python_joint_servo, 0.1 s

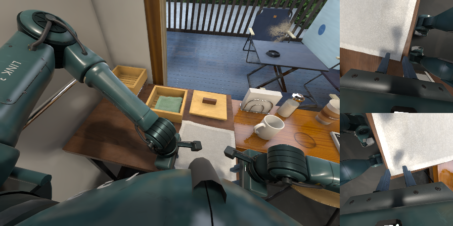R joints 54 60 -86 138 -128 75 -5, 289 -167 47, 13 16 -98, 99 -9 11, 34. L joints 99 19 -129 127 -116 49 19, 301 41 47, 9 -16 -98, -99 10 -11, 34. Torso joints 410. Base. Head 11 49. Camera 106 16 536, 65 13 -75, 20 -98 0
right.servo_j([0.943, 1.055, -1.502, 2.416, -2.230, 1.308, -0.094])
right.gripper.move(0.034)
left.servo_j([1.735, 0.327, -2.246, 2.210, -2.018, 0.863, 0.335])
left.gripper.move(0.034)
torso.move(0.410)
base.move(0.000, 0.000, 0.000)
head.move(0.199, 0.849)

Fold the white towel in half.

right.servo_j([0.896, 1.051, -1.531, 2.422, -2.301, 1.295, -0.069])
left.servo_j([1.684, 0.317, -2.260, 2.224, -2.099, 0.883, 0.396])
head.move(0.201, 0.848)
